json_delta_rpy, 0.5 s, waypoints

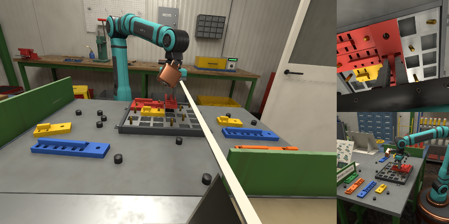R 528 128 92, 0 0 -100, 37 93 0, 11. Camera 1130 -166 303, -83 40 -39, 40 91 7

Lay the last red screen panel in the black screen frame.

{"arm": {"position": {"x": -0.4, "y": 0.4, "z": -11.7}, "rotation": {"roll": 0.0, "pitch": 0.1, "yaw": 0.5}, "grip": 0.00}}
